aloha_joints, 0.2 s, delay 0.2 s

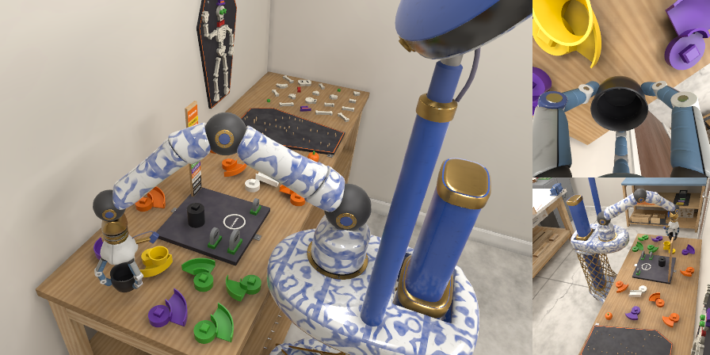R joints -11 55 21 76 -22 52 -69, 577 225 75, 0 0 -100, -28 96 0, 67, tips 0 -43 147, 35 20 146, -36 21 146. Torso joints 576. Base. Camera -30 819 999, 28 -75 -59, -93 -38 5
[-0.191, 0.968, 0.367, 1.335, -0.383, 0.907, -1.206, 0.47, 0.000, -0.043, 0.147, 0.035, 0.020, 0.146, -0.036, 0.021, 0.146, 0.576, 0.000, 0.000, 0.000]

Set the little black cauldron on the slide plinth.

[-0.059, 0.742, 0.394, 1.535, -0.333, 0.936, -1.243, 0.37, 0.000, -0.030, 0.144, 0.017, 0.010, 0.141, -0.019, 0.010, 0.141, 0.576, 0.000, 0.000, 0.000]
